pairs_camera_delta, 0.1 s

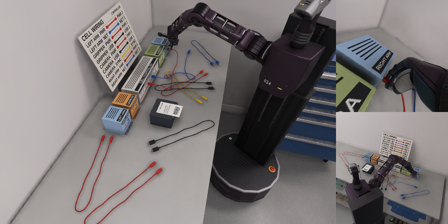R 14 -438 1466, -16 63 76, 28 -71 65, 7, tips 13 29 104, 21 48 105, 6 48 105, -9 36 47, -18 35 43. Base. Camera 831, 0 -68 -73

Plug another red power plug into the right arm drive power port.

position x=-2 y=+0 z=+0 rotation rx=+0.0 ry=-0.1 rz=+0.0 grip=-7 thumb thumb_x=+3 thumb_y=+18 thumb_z=-6 index index_x=-2 index_y=-9 index_z=-3 middle middle_x=-1 middle_y=-7 middle_z=-3 ring ring_x=+0 ring_y=+0 ring_z=+0 little little_x=+0 little_y=+0 little_z=+0 | base forward=+0 left=+0 turn_left=+0.0
